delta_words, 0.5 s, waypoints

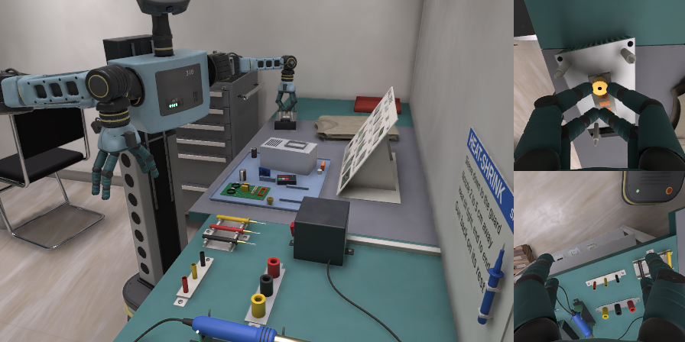R -303 382 793, 0 100 0, 60 0 80, 112, tips 19 -66 131, 19 66 131, -19 66 131, -19 -66 131. L 132 531 1887, -5 99 -13, 95 0 -33, 15, tips 19 16 130, 19 -15 131, -19 -6 128, -19 6 128. Base. Camera 602, -1 42 91, 100 2 0

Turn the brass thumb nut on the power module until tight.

R right 0 tipaway 0 L left 8 away 5 cw 26 close 15t500492497i500513495m500503498r500497498 B500500500
